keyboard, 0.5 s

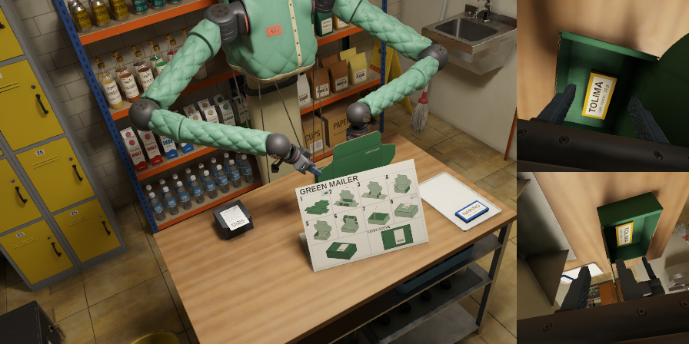R 52 1043 1291, 57 78 26, -35 -5 94, 37. L 238 1137 1450, 0 100 0, 36 0 -93, 75. Base. Camera 2058, -9 62 78, 99 15 0

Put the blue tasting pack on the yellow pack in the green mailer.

R> d1 w1 L> d108 f1 w43 q1
